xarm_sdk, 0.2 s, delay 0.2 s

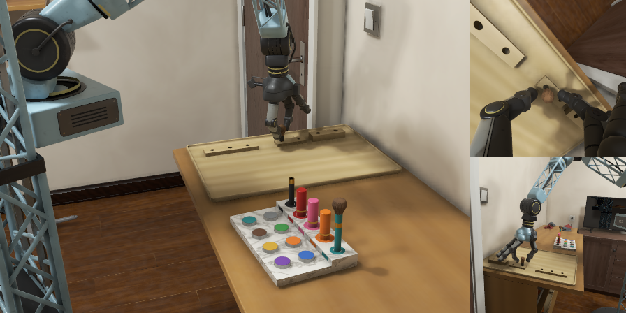R 739 -36 60, 11 4 -99, 93 34 12, 37, tips 0 -32 176, 30 125 157, 0 29 178, -30 122 159. Camera -374 -1220 690, 56 72 -41, 78 -63 -4
arm.set_servo_cartesian([739.3, -35.6, 60.2, 173.3, -0.2, 109.8])
arm.set_gripper_position(209)
arm.move_thumb(0.0, -31.7, 176.2)
arm.move_index(30.3, 124.8, 156.7)
arm.move_middle(0.0, 29.0, 177.9)
arm.move_ring(-30.3, 122.2, 159.3)

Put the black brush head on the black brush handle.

arm.set_servo_cartesian([738.7, -35.1, 41.7, 173.2, -0.1, 109.8])
arm.set_gripper_position(126)
arm.move_thumb(0.0, -22.8, 176.1)
arm.move_index(30.3, 123.8, 156.9)
arm.move_middle(0.0, 21.6, 177.9)
arm.move_ring(-30.3, 124.2, 157.2)
